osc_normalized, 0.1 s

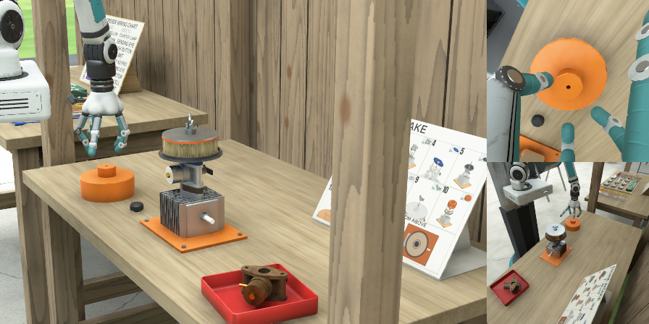R 332 298 874, 0 0 -100, 99 -12 0, 64, tips 0 -41 147, 110 -36 132, 23 32 147, -23 32 146, -113 -37 129. Base. Camera 31 -1671 1395, 32 91 -28, 94 -33 0

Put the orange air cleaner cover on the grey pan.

[0.000, 0.000, 0.000, 0.000, 0.000, 0.000, 0.19, 0.000, 0.000, 0.000, 0.009, -0.001, -0.005, 0.000, 0.000, 0.000, 0.000, 0.000, 0.000, 0.000, 0.000, 0.000, 0.000, 0.000, 0.000]
